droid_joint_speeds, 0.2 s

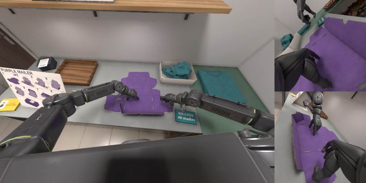R joints 9 73 -45 123 59 -33 11, 364 -223 84, -10 15 -98, 80 60 1, 29, tips 13 11 91, 13 68 92, 5 36 62, -8 34 55, -18 33 50. L joints 55 23 -89 76 90 -42 -50, 464 -8 13, 0 0 -100, 2 100 0, 51, tips 12 4 104, 13 -83 105, 5 -36 62, -8 -34 56, -18 -33 50. Torso joints 806. Base. Head -6 57. Camera 120 -8 663, 54 -5 -84, -10 -100 0

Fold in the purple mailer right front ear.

[-0.71, 0.18, 0.38, 0.18, -1.02, 0.22, 1.45, 0.63, 0.000, 0.000, 0.000, 0.000, 0.000, 0.000, 0.000, 0.000, 0.000, 0.000, 0.000, 0.000, 0.000, 0.000, 0.000, 0.00, -0.01, 0.01, -0.02, 0.01, -0.01, -0.02, 0.37, 0.000, 0.000, 0.000, 0.000, 0.000, 0.000, 0.000, 0.000, 0.000, 0.000, 0.000, 0.000, 0.000, 0.000, 0.000, -0.001, 0.000, 0.000, 0.00, 0.00, 0.00]
